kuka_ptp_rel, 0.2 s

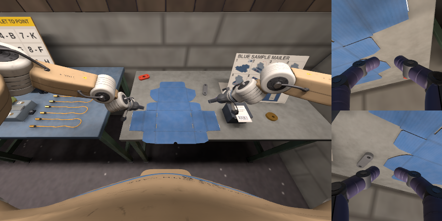R joints 81 49 -91 109 -58 -35 30, 498 -273 947, 57 8 -82, -31 94 -12, 19, tips 0 -18 146, 0 18 147. L joints 94 21 -124 101 -42 -36 53, 498 168 892, 57 -8 -82, 31 94 12, 19, tips 0 18 146, 0 -17 146. Torso joints 552. Base. Head 0 54. Camera 92 -1 1412, 58 0 -81, 0 -100 0

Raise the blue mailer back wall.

R: PTP_REL {A1 -1.86, A2 0.02, A3 -0.48, A4 -1.48, A5 3.67, A6 -1.05, A7 -3.38}
R: GRIP(18.9)
L: PTP_REL {A1 -1.20, A2 -0.16, A3 -0.76, A4 -1.68, A5 2.71, A6 -0.77, A7 -2.59}
L: GRIP(19.2)
